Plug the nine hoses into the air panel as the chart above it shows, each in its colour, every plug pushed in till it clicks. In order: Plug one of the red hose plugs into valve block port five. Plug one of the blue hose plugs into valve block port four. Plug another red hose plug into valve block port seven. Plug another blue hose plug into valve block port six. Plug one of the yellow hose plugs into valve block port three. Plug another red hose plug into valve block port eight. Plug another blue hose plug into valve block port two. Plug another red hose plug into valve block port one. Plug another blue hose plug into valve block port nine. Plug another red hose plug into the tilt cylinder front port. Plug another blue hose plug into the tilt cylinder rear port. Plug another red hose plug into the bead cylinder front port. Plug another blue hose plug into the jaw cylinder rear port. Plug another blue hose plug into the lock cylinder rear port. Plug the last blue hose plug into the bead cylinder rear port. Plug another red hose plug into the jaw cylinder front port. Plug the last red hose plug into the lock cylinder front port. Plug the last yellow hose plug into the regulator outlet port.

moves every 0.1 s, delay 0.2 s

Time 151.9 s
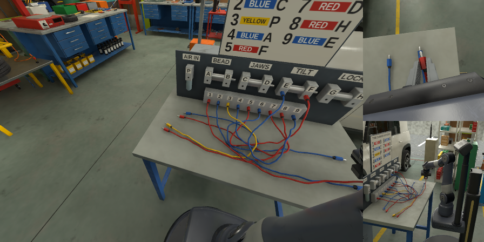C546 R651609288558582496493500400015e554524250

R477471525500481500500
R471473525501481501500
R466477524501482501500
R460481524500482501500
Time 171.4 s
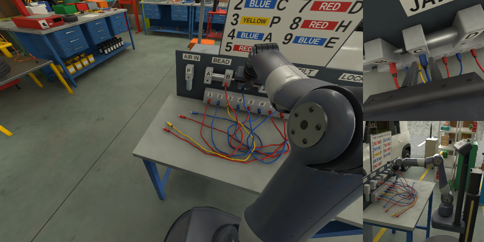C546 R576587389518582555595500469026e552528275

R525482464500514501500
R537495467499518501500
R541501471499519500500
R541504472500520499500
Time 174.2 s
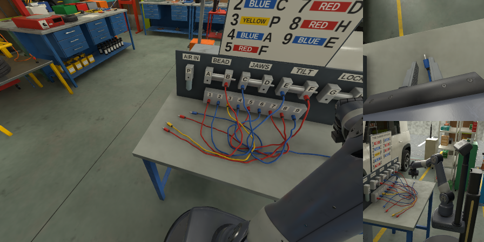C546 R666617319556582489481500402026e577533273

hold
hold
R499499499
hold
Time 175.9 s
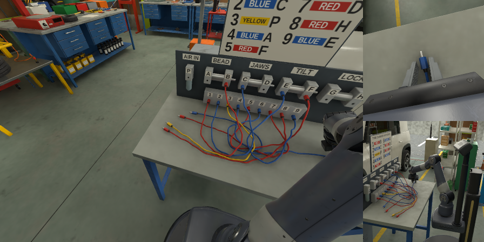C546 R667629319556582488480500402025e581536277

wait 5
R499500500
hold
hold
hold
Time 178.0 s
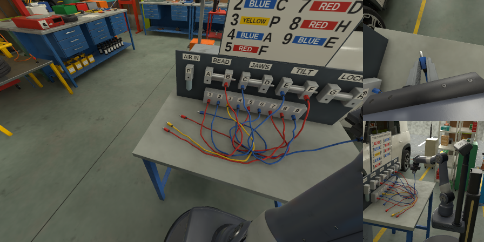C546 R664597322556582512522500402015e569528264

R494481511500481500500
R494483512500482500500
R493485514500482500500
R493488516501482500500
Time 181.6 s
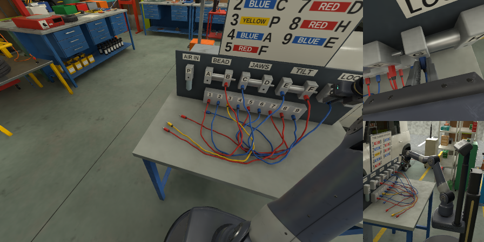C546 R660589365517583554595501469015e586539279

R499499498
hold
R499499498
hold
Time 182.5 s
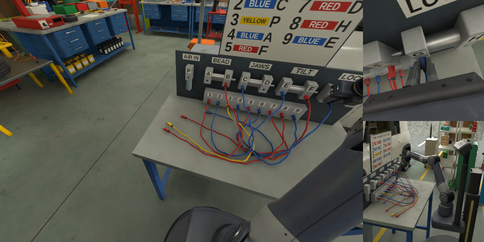C546 R660590365518582555595500469020e585538278

R499496497
R497490493
R492481486
R486471478500502500500
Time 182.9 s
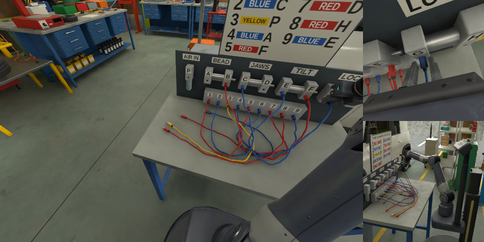C546 R660589364518582555595500469026e585538278

R475469480501505499503
R461479491502510499500
R453490502502513499500
R451496508502514499500
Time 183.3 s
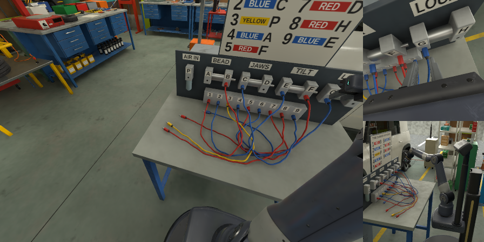C546 R653578357520581555594500465029e577532271

R450499512502515499500
R451500512502515499500
R451500512502515499500
R450500512503516498500
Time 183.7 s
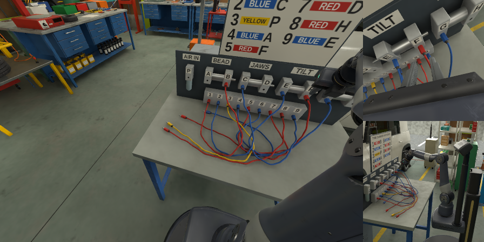C546 R635576359531579552586500449029e561526263

R451500512503515498500
R451501512502515498500
R451501512502516498500
R452500512502515498500
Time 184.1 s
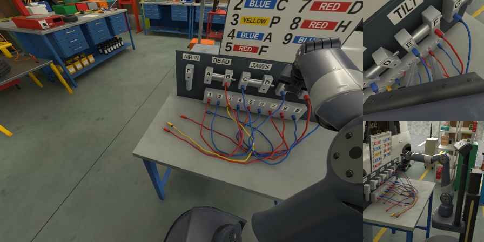C546 R611576365546576546571500429029e553525260

R451500512502515499500
R451501511502515499500
R451502511502515498500
R450502512502515497500
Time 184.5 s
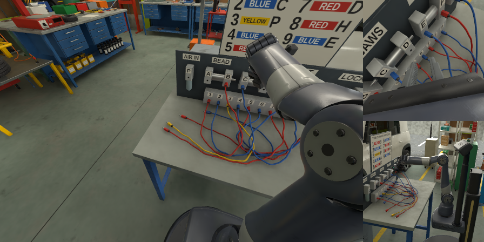C546 R589577371558574535553500415029e549526266

R450501512501515498500
R451501512501515498500
R451502511501515498500
R451502511500515497500
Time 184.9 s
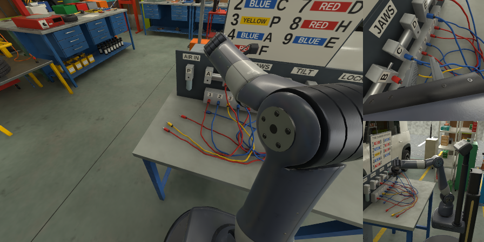C546 R567577376567570523532500405029e542530280

R452503511500514497500
R453506512500514498500
R460512511501513498500
R479512506
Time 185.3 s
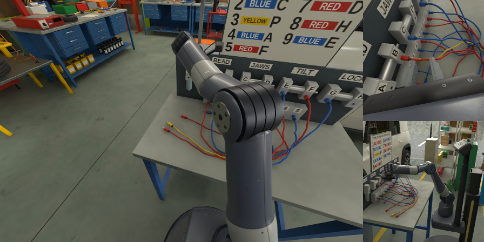C546 R545578381574567507510500401029e530542297

R495505501500502500500
hold
hold
R501499499
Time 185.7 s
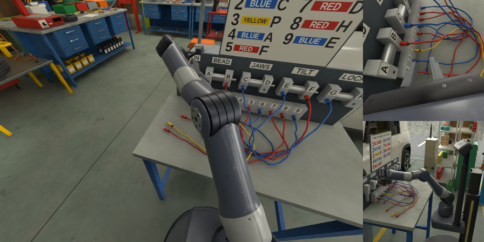C546 R534582385575566499498500400029e522553308

hold
hold
hold
R502499498
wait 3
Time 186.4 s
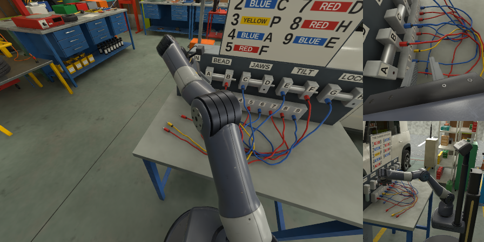C546 R535582384575566499498500400029e522553307

R499505501500499500500
R497512503
R494523505500498500500
R492531507500497500500
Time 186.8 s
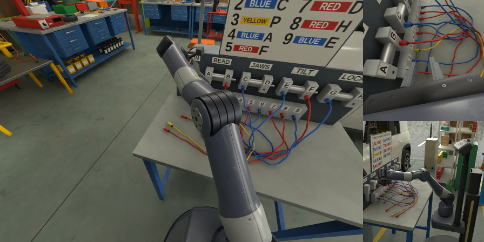C546 R534584385575566499499500400029e522553308

R492535508500497500500
R493535508
R495534507
R497534506500501500500
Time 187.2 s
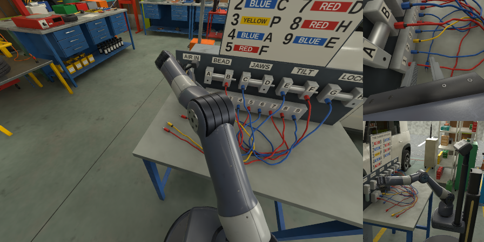C546 R531598388575566502503500400029e520555309

R500533505501503500500
R502532504501504499500
R503531504500505499500
R503529503500505499500
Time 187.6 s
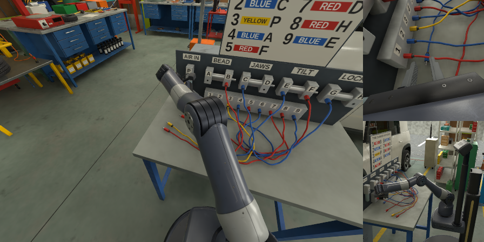C546 R529613391576565500500500400029e518561314

R503521502500503499500
R502513501500502499500
R501506500
hold
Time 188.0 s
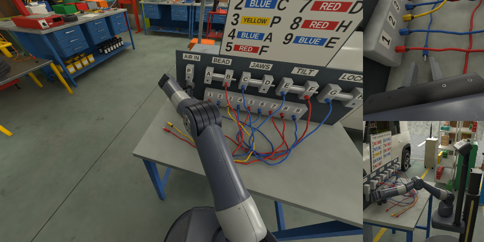C546 R530624393577564495494500400029e517569319

hold
R506503498
R512507497
R515506496
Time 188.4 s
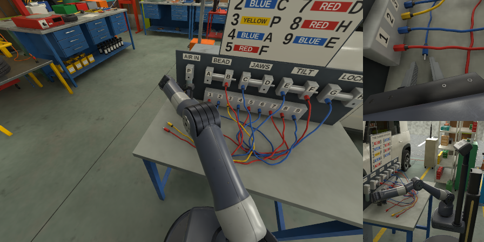C546 R531625393577564495493500400029e517571319

R516504495
R515502495
R512501495
R506499497
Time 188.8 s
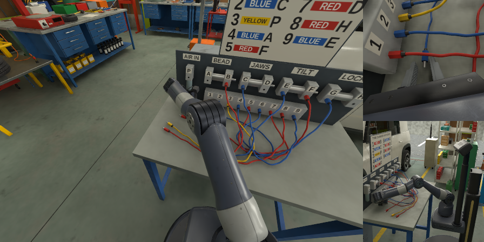C546 R536628392577564495493500400029e520567319

hold
hold
R501499499500500500470
hold
hold
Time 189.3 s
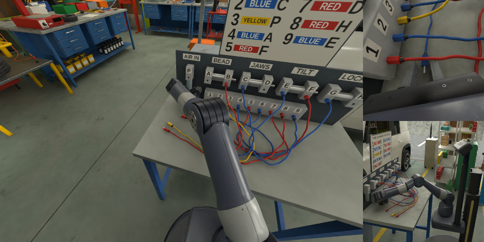C546 R539628391577564495493500400029e522565318

hold
hold
hold
hold
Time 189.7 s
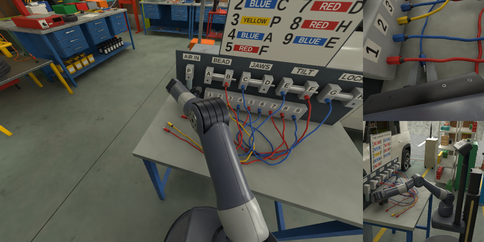C546 R539628391577564494493500400014e522565318

hold
R494499500500499500500
R487498502500498500500
R481498504500497500500
R478498504501496500500
R475497503501495500500
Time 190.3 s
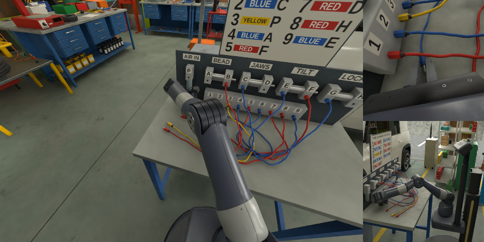C546 R535628391577564496495500400013e520566318

R472497502500495501500
R471498501500495501500
R469498500500494500500
R470499499500494500500
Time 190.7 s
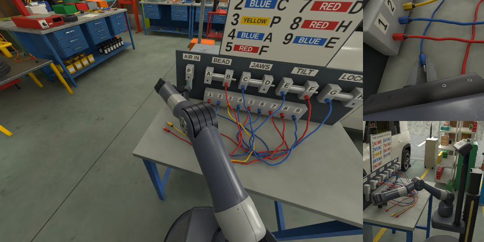C546 R524627393577564501502500400013e515570318

R473499498500495500500
R475500499500497500500
R477501500500497500500
R482502499
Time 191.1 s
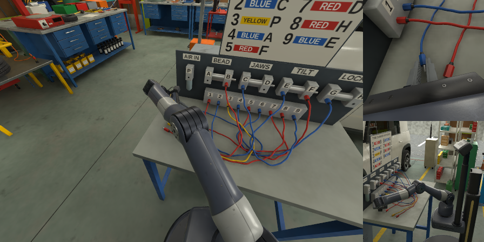C546 R511627393576564507510500400013e508573317

R487501499
R493500499500499500500
hold
hold
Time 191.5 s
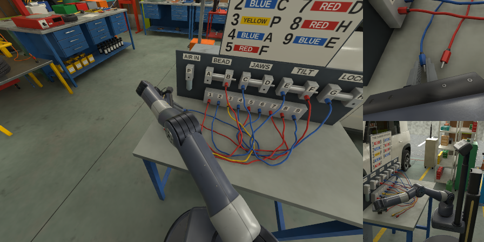C546 R504628393576564509512500401013e504579317

hold
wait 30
R501499499501500500514
R501499499501500500513
R500499499
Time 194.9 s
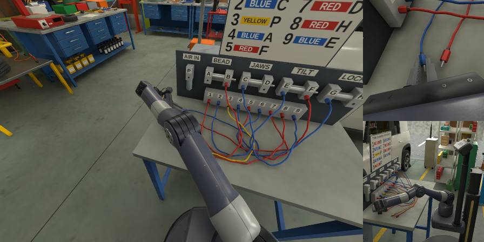C546 R503628393576564509512500401013e503579317

hold
R500495498
R500487497
R500477495500497501500
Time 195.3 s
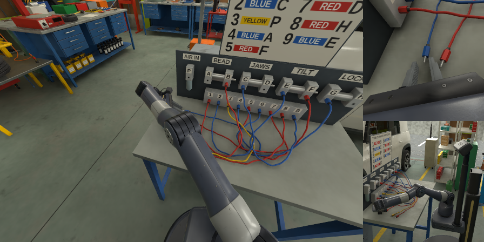C546 R503628393576564510512500401026e503579317

R499469494500492501500
R499471494500488501505
R500486497499484501500
R501497500499482501500
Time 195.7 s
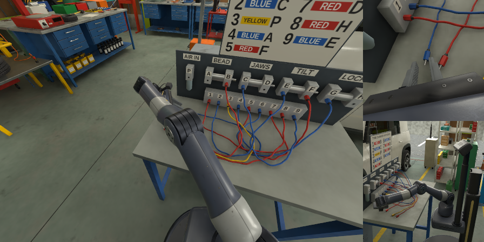C546 R503619392575564514518500402026e504571313

R502500501499481502500
R502500500499481502500
R501500500500481502500
R501500501499481502500
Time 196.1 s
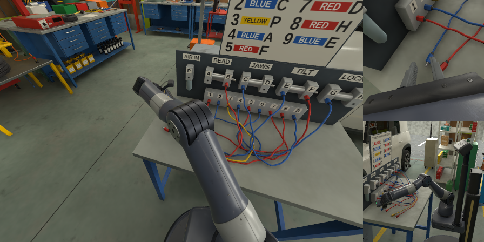C546 R503616391569566529539499408031e509557305

R501500501499481502500
R502500500499481501500
R501500500499481501500
R501500501499482501500
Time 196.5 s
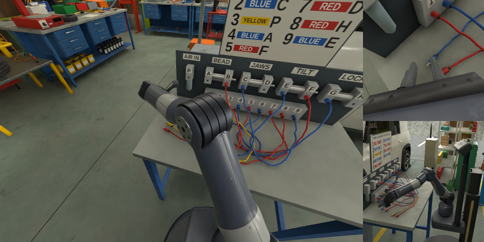C546 R503617392554568549567500426031e514547297

R501500500498481501500
R502500500498481501500
R502500500498481501500
R501501501498481501500
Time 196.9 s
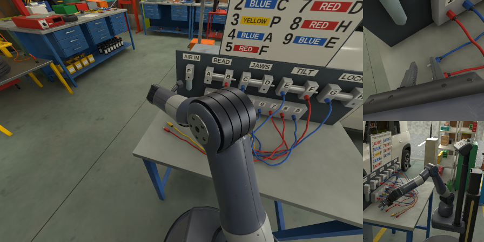C546 R503617392538570561585499448031e521540291

R501501500498481501500
R502501500498481501500
R501500500498481500500
R501500500498482500500
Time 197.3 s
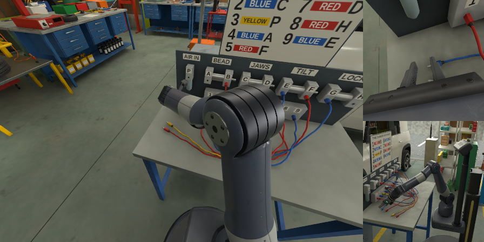C546 R504618392518572567597500474031e527536287

R501501500498481500500
R501502500498481500500
R501501499498481500500
R501501499498480500500
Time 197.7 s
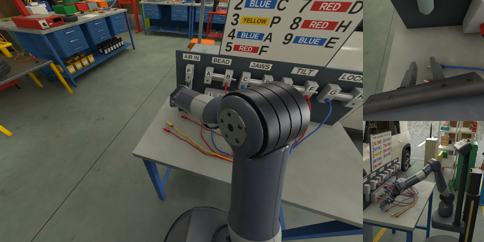C546 R504618393499574567600499502031e532534285

R501500499498480500500
R500500500498480500500
R500500500498480500500
R500501499498480499500
